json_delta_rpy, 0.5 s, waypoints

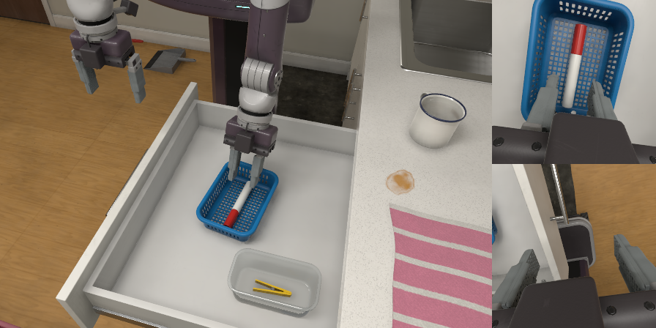R 460 -113 231, 0 0 -100, 0 -100 0, 94. L 484 160 81, 34 -4 -94, -14 -99 0, 38. Camera 990 287 690, -66 -16 -74, -26 97 2

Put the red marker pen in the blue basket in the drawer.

{"right": {"position": {"x": -0.1, "y": -0.1, "z": 0.1}, "rotation": {"roll": 0.0, "pitch": -0.1, "yaw": 0.0}}, "left": {"position": {"x": -29.3, "y": 1.4, "z": 65.3}, "rotation": {"roll": -0.1, "pitch": 0.4, "yaw": 0.0}, "grip": 1.00}}
